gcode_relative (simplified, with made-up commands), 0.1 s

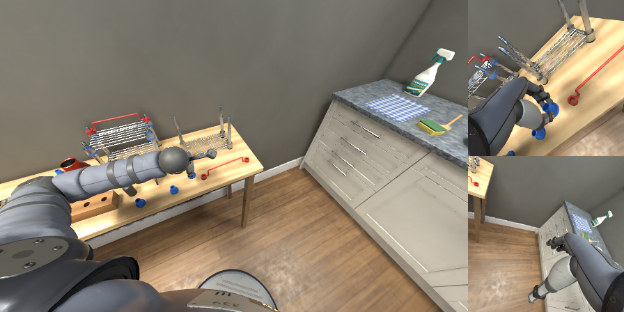R 330 -449 321, 0 0 -100, 99 14 0, 96, tips 15 -12 123, 21 106 124, 4 106 125, -13 107 122, -28 104 102. L 447 275 75, 0 0 -100, -86 -51 0, 12, tips 15 -33 124, 24 -61 125, 6 -60 126, -10 -43 56, -22 -42 51. Camera 127 19 576, 66 16 -74, 24 -97 0

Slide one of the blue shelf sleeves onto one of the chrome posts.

T2 G91 G1 X9.4 Y-0.7 Z14.7 A0.0 B-0.1 C-0.4 S0.0
